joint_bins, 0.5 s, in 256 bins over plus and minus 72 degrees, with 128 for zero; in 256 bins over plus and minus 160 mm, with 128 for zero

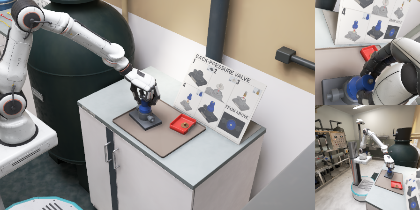R joints 17 16 117 -62 28 73, 601 -228 975, 0 0 -100, 63 -77 1, 28, tips 22 43 176, 33 92 177, 8 92 177, -14 57 87, -30 57 78. Torso joints 565. Camera -477 -1286 2055, 60 54 -59, 68 -73 2

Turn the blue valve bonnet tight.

115 152 93 127 209 165 23 129 132 125 128 125 127 128 127 128 128 129 124 127 129 124 128
